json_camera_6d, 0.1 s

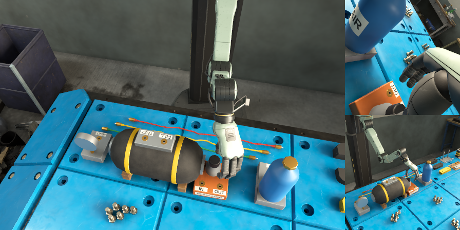R 179 161 942, -15 65 75, 29 75 -60, 70, tips 20 11 149, 27 100 150, 5 100 150, -16 101 146. Base. Camera 1790, -3 -60 -80
{"arm": {"position": [0.179, 0.161, 0.942], "rotation": [0.946, -0.123, 0.301, 0.287, 0.750, -0.595], "gripper": 0.070, "thumb": [0.020, 0.011, 0.149], "index": [0.027, 0.100, 0.150], "middle": [0.005, 0.100, 0.150], "ring": [-0.016, 0.101, 0.146]}, "base": [0.000, 0.000, 0.000]}

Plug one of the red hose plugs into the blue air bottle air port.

{"arm": {"position": [0.167, 0.155, 0.946], "rotation": [0.973, -0.075, 0.217, 0.193, 0.777, -0.599], "gripper": 0.069, "thumb": [0.020, 0.011, 0.148], "index": [0.027, 0.100, 0.150], "middle": [0.005, 0.100, 0.150], "ring": [-0.016, 0.101, 0.146]}, "base": [0.000, 0.000, 0.000]}
